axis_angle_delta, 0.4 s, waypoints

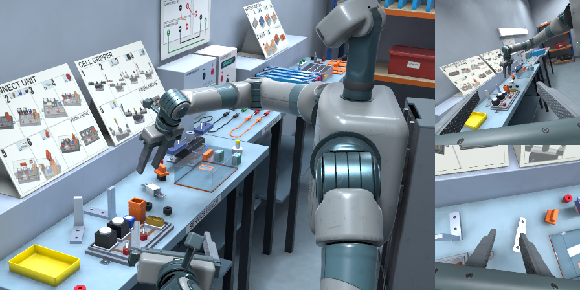R 621 -400 118, 37 -26 -89, -57 -82 0, 52. L 397 271 274, 26 -96 -7, -95 -25 -18, 128. Base. Camera 174 1310 868, 13 -93 -36, -99 -15 4

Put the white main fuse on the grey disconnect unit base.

right position: -0.4 -5.2 -5.4; rotation: -0.01 -0.02 -1.00 6.1
left position: 0.0 0.0 0.0
base: 0.0 0.0 0.0
